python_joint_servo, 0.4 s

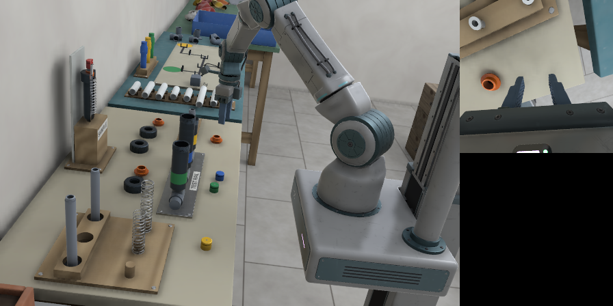R joints 37 47 -30 90 28 51 -60, 365 -479 867, 0 0 -100, -31 -95 0, 40. Torso joints 504. Camera 390 1003 1469, -3 -90 -44, -99 -2 12
arm.servo_j([0.654, 0.827, -0.526, 1.570, 0.495, 0.885, -1.042])
arm.gripper.move(0.040)
torso.move(0.504)

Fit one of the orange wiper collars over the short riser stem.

arm.servo_j([0.571, 0.765, -0.538, 1.689, 0.498, 0.834, -0.963])
